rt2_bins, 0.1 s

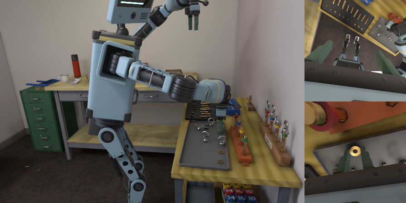R 515 -276 22, 0 0 -100, -35 -94 0, 26. L 454 26 536, 1 0 -100, 0 -100 0, 110. Base. Camera 71 -1334 558, 8 95 -31, 99 -10 -6

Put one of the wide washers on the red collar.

0 132 127 143 128 128 128 202 128 128 128 128 128 128 0 128 128 128
